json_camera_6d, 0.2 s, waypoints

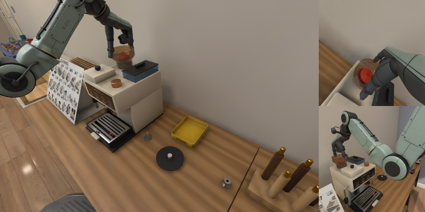R -172 -259 733, 7 79 61, 61 -52 60, 77, tips 19 -11 148, 19 118 150, 8 52 87, -13 49 77. Camera 1309, -6 -80 -60
{"arm": {"position": [-0.172, -0.259, 0.733], "rotation": [-0.789, -0.333, 0.517, 0.611, -0.518, 0.599], "gripper": 0.077, "thumb": [0.019, -0.011, 0.148], "index": [0.019, 0.118, 0.150], "middle": [0.008, 0.052, 0.087], "ring": [-0.013, 0.049, 0.077]}}

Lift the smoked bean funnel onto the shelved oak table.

{"arm": {"position": [-0.171, -0.257, 0.735], "rotation": [-0.788, -0.334, 0.517, 0.612, -0.519, 0.597], "gripper": 0.059, "thumb": [0.020, 0.032, 0.152], "index": [0.021, 0.076, 0.151], "middle": [0.008, 0.052, 0.083], "ring": [-0.013, 0.049, 0.074]}}
